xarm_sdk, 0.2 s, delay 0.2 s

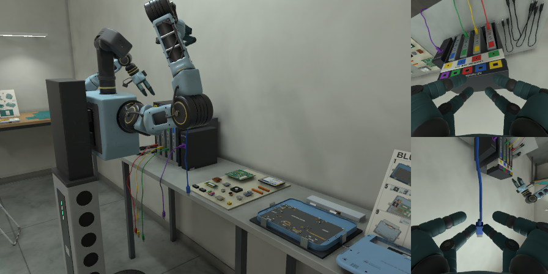R 232 -242 1384, 72 61 -34, -65 76 0, 36, tips 19 -26 111, 19 26 111, -19 12 130, -19 -12 130. L 414 334 1137, 49 -18 -85, 34 94 0, 37, tips 19 26 111, 19 -26 111, -19 -19 131, -19 18 131. Base. Camera -429 -1218 1324, 60 76 -24, 78 -62 -1
right.set_servo_cartesian([232.5, -242.1, 1384.5, -179.7, 70.4, -139.5])
right.set_gripper_position(276)
right.move_thumb(18.6, -26.2, 110.6)
right.move_index(18.6, 26.4, 110.7)
right.move_middle(-18.6, 12.2, 129.7)
right.move_ring(-18.6, -12.3, 129.5)
left.set_servo_cartesian([413.6, 333.6, 1136.5, -180.0, 31.8, 159.9])
left.set_gripper_position(279)
left.move_thumb(18.6, 26.5, 111.2)
left.move_index(18.6, -26.3, 110.9)
left.move_middle(-18.6, -18.5, 130.8)
left.move_ring(-18.6, 18.0, 131.0)
base.move(0.0, 0.0, 0.0)

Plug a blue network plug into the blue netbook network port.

right.set_servo_cartesian([231.4, -239.2, 1385.2, -179.4, 70.4, -139.2])
right.set_gripper_position(278)
right.move_thumb(18.5, -26.3, 110.6)
right.move_index(18.6, 26.6, 110.8)
right.move_middle(-18.6, -7.7, 119.7)
right.move_ring(-18.6, 7.5, 119.6)
left.set_servo_cartesian([412.7, 335.9, 1136.1, -179.9, 31.9, 160.0])
left.set_gripper_position(278)
left.move_thumb(18.6, 26.8, 111.5)
left.move_index(18.6, -26.2, 111.1)
left.move_middle(-18.6, -18.4, 130.9)
left.move_ring(-18.6, 17.9, 131.1)
base.move(-22.7, 116.4, -0.1)
